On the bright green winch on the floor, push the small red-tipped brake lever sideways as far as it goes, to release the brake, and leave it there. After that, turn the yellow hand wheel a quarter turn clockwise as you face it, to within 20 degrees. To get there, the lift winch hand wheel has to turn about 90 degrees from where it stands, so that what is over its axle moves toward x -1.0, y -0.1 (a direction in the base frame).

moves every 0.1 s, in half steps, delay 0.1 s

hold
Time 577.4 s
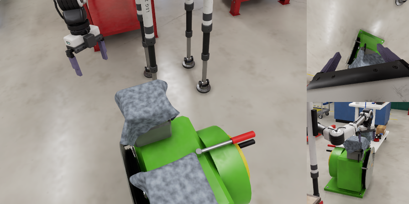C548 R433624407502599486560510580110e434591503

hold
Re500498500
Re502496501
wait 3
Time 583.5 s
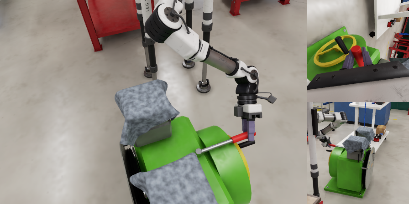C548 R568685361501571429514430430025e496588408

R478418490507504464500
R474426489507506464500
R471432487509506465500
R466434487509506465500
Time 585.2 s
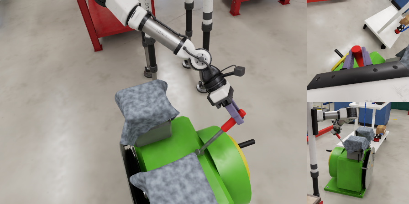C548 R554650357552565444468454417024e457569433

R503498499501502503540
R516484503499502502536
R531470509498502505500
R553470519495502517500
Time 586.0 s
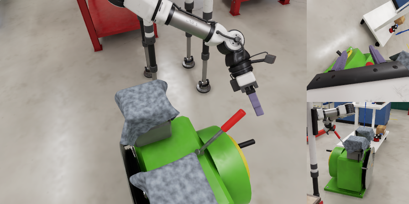C548 R570648363531572438478441422066e470565421

R541594531491506544500e623544434
R527600523493506545500e624554448
R516606518497506547500
R506608511499506546500e619562474
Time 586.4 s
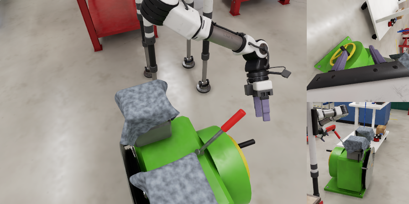C548 R578668369505574433496433426066e496574407

R498608505499506546500e611564486
R485606494502504545500e588584500
R476602485503506543500e559594511
R469580477504506535500e528588517
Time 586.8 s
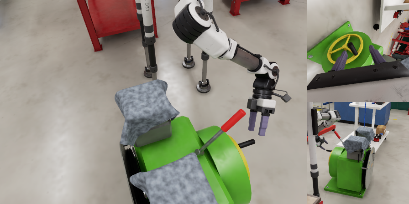C548 R577692369477571433516435426066e518590404

R469560471504504526500e512566516
R475540472
R487526479501500503500
R492512488
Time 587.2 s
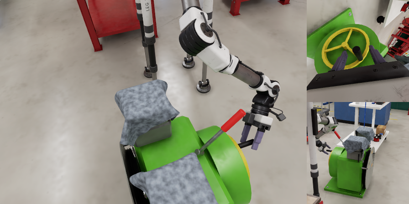C548 R571703364465568435524440424066e523604407

hold
hold
hold
R501498498500500500460
R501498498500500500460
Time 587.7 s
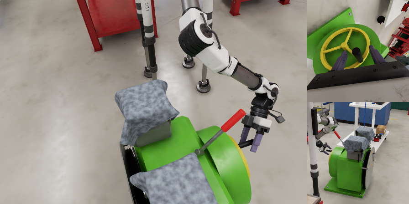C548 R570704363465568436524440424066e523605407

R500500500500500500460
R502500501500500500460
R500500500500500500467
R500500500
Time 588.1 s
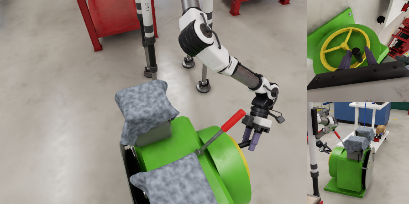C548 R571704362465568436524440424032e523605407

hold
hold
R498500505
R493500516500500500492
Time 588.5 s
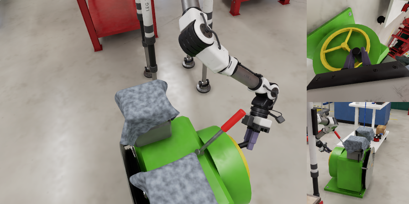C548 R570704363465568436524440424020e523605407

R486504536502500501500e481510503
R482512551504500502500e469528510
R477524562505502502500
R477536566507502503500
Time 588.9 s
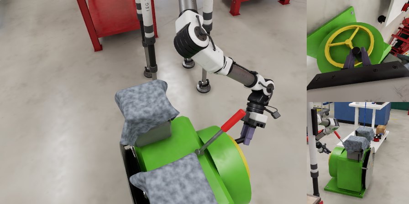C548 R568705370465568435524440424020e519607408

R479548563507500503500
R481556557507500503500
R483564549509500504500
R486566537507500503500
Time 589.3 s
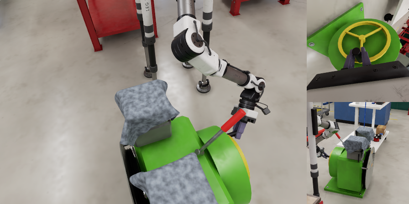C548 R564714382464569438525443422020e517614411

R490568528
R493562521505500502500e502546525
R494550513e496544524
R497540507506500501500
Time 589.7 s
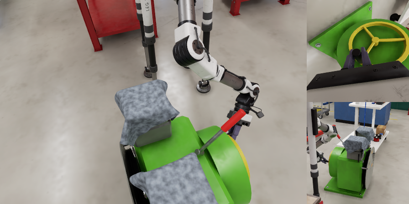C548 R563726386463571440525445420020e518622415

R498526505
R498514504
hold
hold
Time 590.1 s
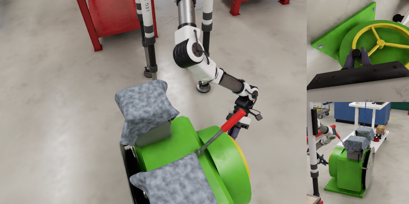C548 R563730387463572441526446420020e518627417

hold
R498504504502500501540
R500504504502500501540
R502504505502500501540
R507500503500500500540
R521496507500500500540
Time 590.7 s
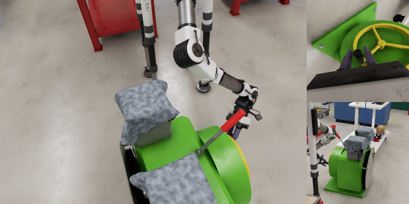C548 R563731387463572441526447419042e518627418

R539492515500500500540
R558474522500500500539
R570454525
R563438521
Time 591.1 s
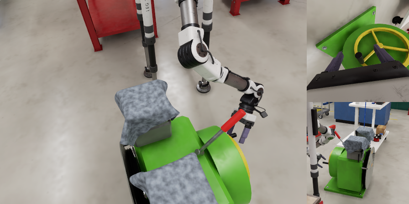C548 R571728390463572441526447419100e523628418

R545432516e522472486
R529440509
R519456506
R509476504
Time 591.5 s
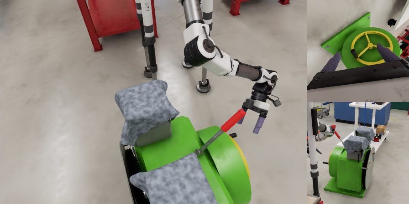C548 R581715394463572441526447419110e528623415

hold
hold
hold
hold
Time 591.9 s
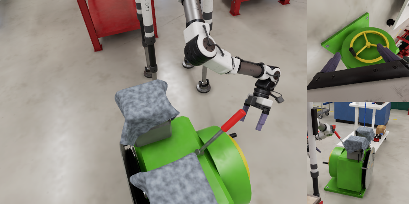C548 R582712394463572441526447419110e528622415

hold
hold
hold
hold
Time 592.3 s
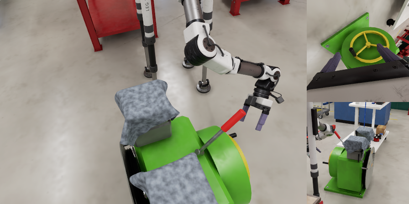C548 R582712394463572441526447419110e528622415

hold
hold
